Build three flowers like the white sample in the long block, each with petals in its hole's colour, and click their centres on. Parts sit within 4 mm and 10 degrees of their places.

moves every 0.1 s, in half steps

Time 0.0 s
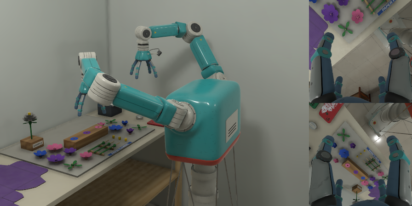C516 R487602743500600500455500411126t500427623i572500623m500572623r428500623e552550776 L432619649500600500545500590126t500573623i573500623m500427623r427500623e457579581

R502498498 L502498498
B500500502
B499500509
B497500519
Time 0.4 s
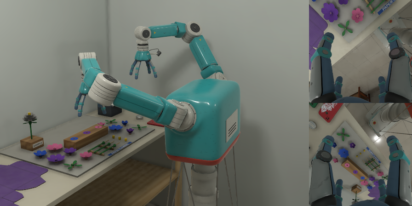C516 R486602742501600500456500410126t500427623i572500623m500572623r428500623e551550776 L432619647500600499543500590126t500573623i573500623m500427623r427500623e458579580

L502496498 B496500528
R503494496 L505496497 B495501536
B493502544
L500498498 B492503552
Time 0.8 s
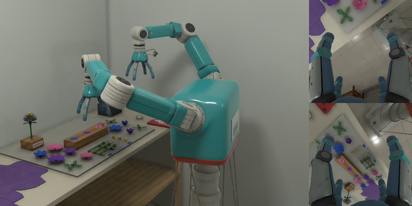C516 R482602734500600500466500406126t500427623i572500623m500572623r428500623e544550774 L439619633500600500533500594126t500573623i573500623m500427623r427500623e470579571

B492505560
B491506568
B489508575
R500498498 L500498498 B489510583
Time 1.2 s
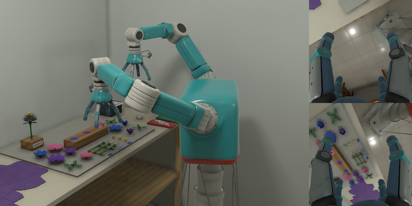C516 R477602720500600500483500401126t500427623i572500623m500572623r428500623e531550770 L452619613500600500517500599126t500573623i573500623m500427623r427500623e492579557

B489512591
B489513597
B490515602
L502496498 B491517605
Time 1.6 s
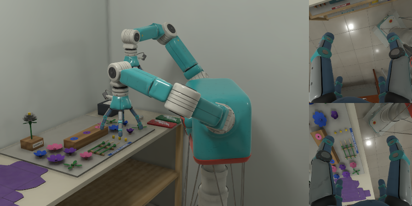C516 R473602699500600500506500400126t500427623i572500623m500572623r428500623e516550761 L474619590500600500494500600126t500573623i573500623m500427623r427500623e524579545

R498500498500498500500 B492519602
B492521600
B492524596
B491526591
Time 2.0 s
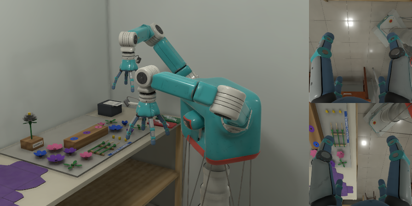C516 R473602678500600500529500404126t500427623i572500623m500572623r428500623e499550748 L498619571500600500471500596126t500573623i573500623m500427623r427500623e559579540

B492528588
B492530585
B493533575
B494535564
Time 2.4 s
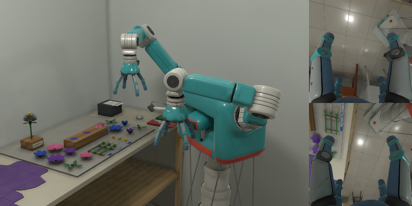C516 R476602660500600500548500412126t500427623i572500623m500572623r428500623e488550734 L522619561500600500453500588126t500573623i573500623m500427623r427500623e588579542

B495536557
L498498500 B495539541
R500498502500502500500 B495540529
B496541524
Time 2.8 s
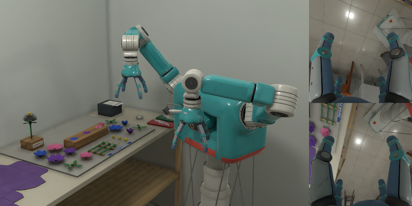C516 R478602651500600500556500417126t500427623i572500623m500572623r428500623e482550724 L534619557501600500443500582126t500573623i573500623m500427623r427500623e604579546

B497542516
R502496498 L500500498 B504543500
R497498504 B516544492
B531543476
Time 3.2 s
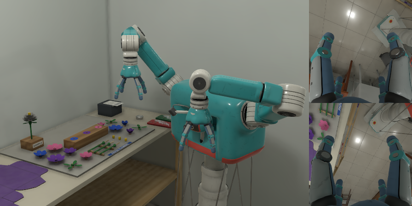C516 R475601643500600500560500420126t500427623i572500623m500572623r428500623e476550716 L536618552500600500439500580126t500573623i573500623m500427623r427500623e608579545

B542542468
L494500499 B548540463
B549539461
B544537462
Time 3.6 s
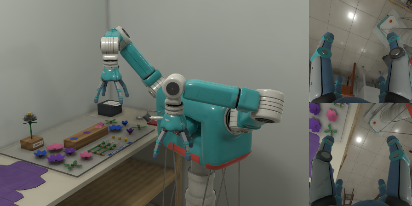C516 R456602631500600501558500419126t500427623i572500623m500572623r428500623e460550705 L514619539501600500441500581126t500573623i573500623m500427623r427500623e589579532

B535536464
R505496505 B521536467
B510535471
B513535477
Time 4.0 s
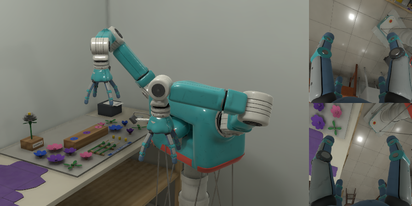C516 R449602628500600500557500418126t500427623i572500623m500572623r428500623e452550701 L506618535500600500443500582126t500573623i573500623m500427623r427500623e577579525

R502496500 B527534484
B537534491
B539533493
B532532491
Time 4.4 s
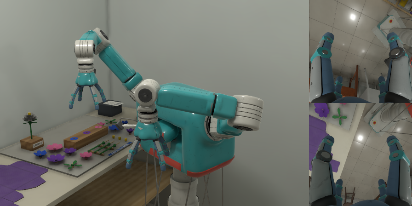C516 R435602613500600501560500420126t500427623i572500623m500572623r428500623e438550688 L496620522501600500439500580126t500573623i573500623m500427623r427500623e569579517

B518533484
hold
hold
hold
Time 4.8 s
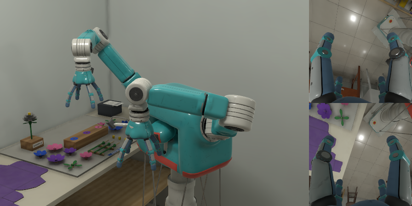C516 R433602616500600500557500418126t500427623i572500623m500572623r428500623e435550688 L490619523501600500443500582126t500573623i573500623m500427623r427500623e561579512

hold
hold
hold
L502496502
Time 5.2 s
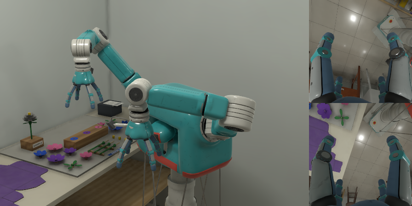C516 R433602616500600500557500418126t500427623i572500623m500572623r428500623e435550688 L490619522501600500442500582126t500573623i573500623m500427623r427500623e561579512

hold
hold
B500500500
R502494502 L502494502
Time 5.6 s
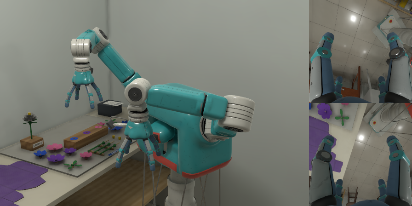C516 R432601616500600500557500418126t500427623i572500623m500572623r428500623e435550688 L488619522500600500443500582126t500573623i573500623m500427623r427500623e560579512

R500490500e496494499 L500490500e498500498
R504480501e494488499 L508480501e499496494
R508470503e494480499 L508470503e499488496
R502466502e496474499 L500466502e496480497
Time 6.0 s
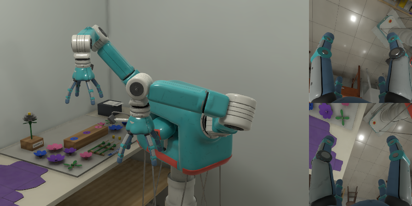C516 R433597616500600500557500418126t500427623i572500623m500572623r428500623e434547688 L490614522500600500443500582126t500573623i573500623m500427623r427500623e561578511

R498460500e496468499 L498460500e494474497
R500452502e496464501 L500452500e494470497
R504446503e498462502 L502446502e494466499
R504448503e500462500 L502448502e496466499
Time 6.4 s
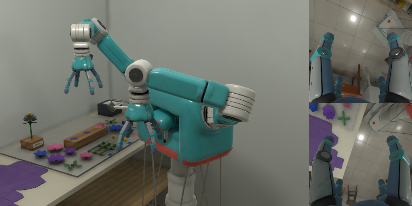C516 R433586616500600500557500418126t500427623i572500623m500572623r428500623e434539688 L490603522500600500442500582126t500573623i573500623m500427623r427500623e560571511

R502456500e498464500 L500456502e496468499
R500458500e498464500 L500456500e498466500
R500460500e498462500 L502458500e498466500
R502456502e500460500 L502456500e498466498
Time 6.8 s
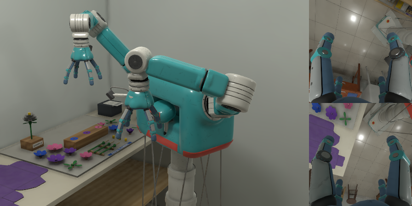C516 R433578616500600500557500418126t500427623i572500623m500572623r428500623e434531688 L490594522501600500442500582126t500573623i573500623m500427623r427500623e559563511

R502456502e498462500 L502458500e498466500
R502456500e498464500 L502458502e498466500
R502458500e498464500 L502458502e498466500
R502460500e498462500 L502458500e498466500
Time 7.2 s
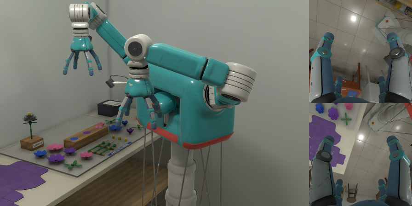C516 R433568616500600501557500418126t500427623i572500623m500572623r428500623e433523688 L490585522500600500443500582126t500573623i573500623m500427623r427500623e559555511

R502458502e498462500 L502456500e498464500
R502458502e498464500 L502458502e498464500
R500458500e498464500 L500460502e498466500
R500460500e498464500 L500460500e498468498
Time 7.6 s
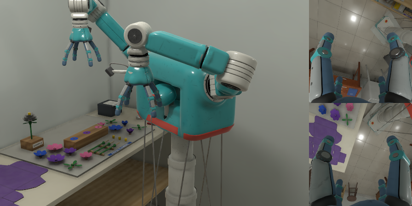C516 R433560616500600500557500418126t500427623i572500623m500572623r428500623e433515688 L490577522500600500443500582126t500573623i573500623m500427623r427500623e558548511

R502460500e496464501 L502460500e498468498
R502458502e496462501 L502458500e498464498
R502456502e498460500 L502454502e498462500
R502454502e498462500 L502454502e498464500
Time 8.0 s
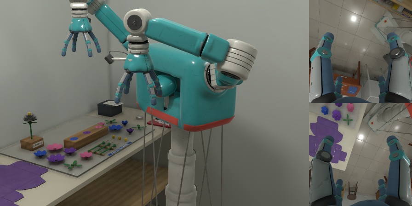C516 R433551616500600500557500418126t500427623i572500623m500572623r428500623e433506688 L490568522500600500443500582126t500573623i573500623m500427623r427500623e558540510

R502458500e496464499 L502460500e498466498
R502456500e496462499 L502458500e498464498
R502454500e498460500 L502454502e496464499
R502456502e498462500 L502456502e496464499
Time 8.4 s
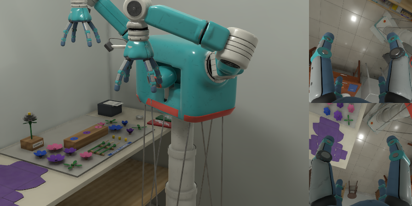C516 R433541615500600500557500418126t500427623i572500623m500572623r428500623e432498688 L490559522500600500443500582126t500573623i573500623m500427623r427500623e557532510

R502460502e496464499 L502458500e496466499
R502458502e496464499 L502456500e496466497
R502456500e496464499 L502458500e496466497
R502456500e496464499 L502456502e496466497
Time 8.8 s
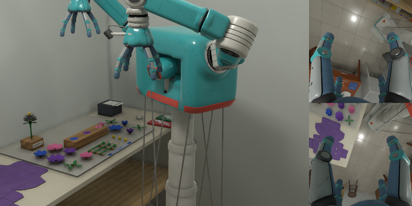C516 R433533615500600501557500418126t500427623i572500623m500572623r428500623e431490688 L490550522500600500442500582126t500573623i573500623m500427623r427500623e557524510

R502460502e494464499 L502458502e496468497
R502466502e494466501 L502466500e498470498
R502474500e492472501 L502474500e498476498
R502482500e492486501 L502482500
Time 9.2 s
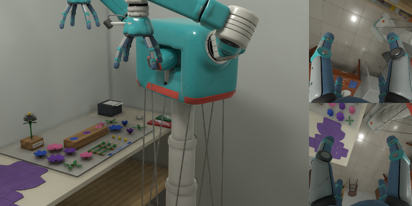C516 R433526615500600500558500418126t500427623i572500623m500572623r428500623e430482688 L490543522500600500442500582126t500573623i573500623m500427623r427500623e556518509

R502490502 L502490502
hold
hold
R502494500
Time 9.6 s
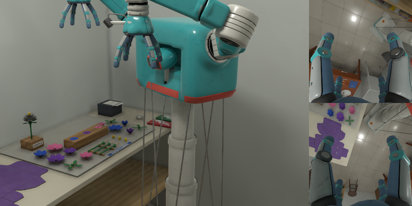C516 R433526616500600501557500418126t500427623i572500623m500572623r428500623e429482688 L490543522500600500442500582126t500573623i573500623m500427623r427500623e556517509

hold
hold
hold
R504500499498498498500
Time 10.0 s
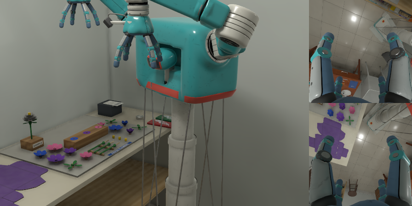C516 R433526615500600500558500418126t500427623i572500623m500572623r428500623e429482688 L490543522500600500442500582126t500573623i573500623m500427623r427500623e556517509

R509506495499494496500
R511510494497488493500
R514514488495484491500
R516520487494480489500
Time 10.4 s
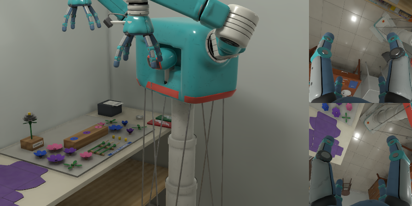C516 R435529613506600498565494424126t500427623i572500623m500572623r428500623e428484687 L490543522500600500443500582126t500573623i573500623m500427623r427500623e556517509

R521524483492476486500
R526526480489472484500
R532528477487468480500
R536530478484466477500
